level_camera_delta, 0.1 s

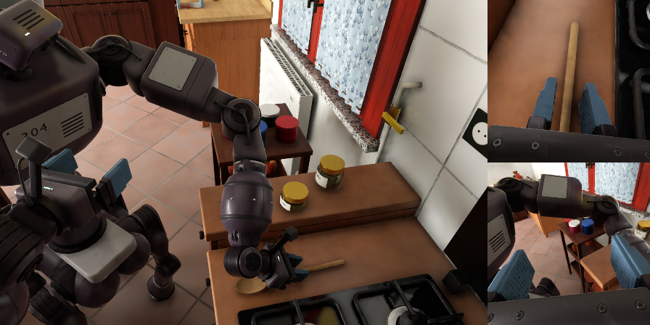R -239 347 391, 28 7 96, 96 -4 -28, 94. L 139 749 453, 81 54 22, 26 1 -97, 30. Camera 776, 0 65 76, 100 0 0

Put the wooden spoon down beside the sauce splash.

R500499500500500500500 L490460496500500500528
